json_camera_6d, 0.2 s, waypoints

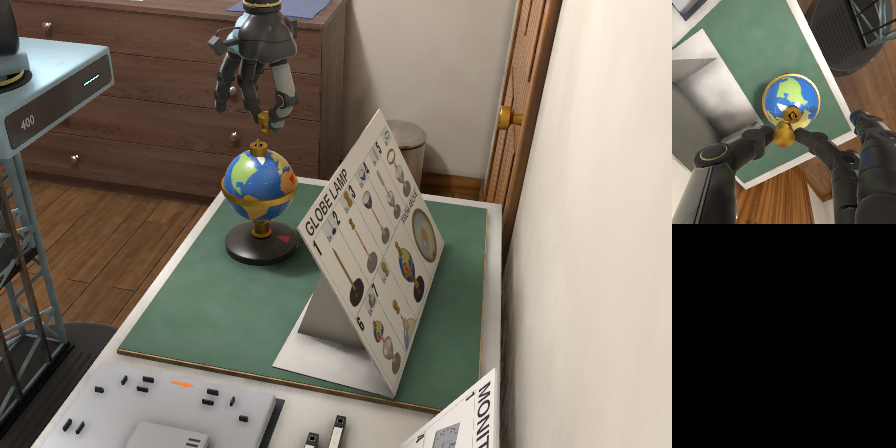R -119 -187 1125, -2 85 53, -67 -41 62, 23, tips 0 -25 175, 30 95 176, 0 22 177, -30 99 175. Base. Camera 745, 3 -84 -54
{"arm": {"position": [-0.119, -0.187, 1.125], "rotation": [-0.746, 0.342, -0.571, -0.666, -0.409, 0.624], "gripper": 0.023, "thumb": [0.000, -0.025, 0.175], "index": [0.030, 0.095, 0.176], "middle": [0.000, 0.022, 0.177], "ring": [-0.030, 0.099, 0.175]}, "base": [0.000, 0.000, 0.000]}

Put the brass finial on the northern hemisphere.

{"arm": {"position": [-0.135, -0.183, 1.134], "rotation": [-0.728, 0.349, -0.590, -0.685, -0.407, 0.605], "gripper": 0.009, "thumb": [0.000, -0.015, 0.172], "index": [0.030, 0.095, 0.177], "middle": [0.000, 0.007, 0.172], "ring": [-0.030, 0.098, 0.175]}, "base": [0.000, 0.000, 0.000]}
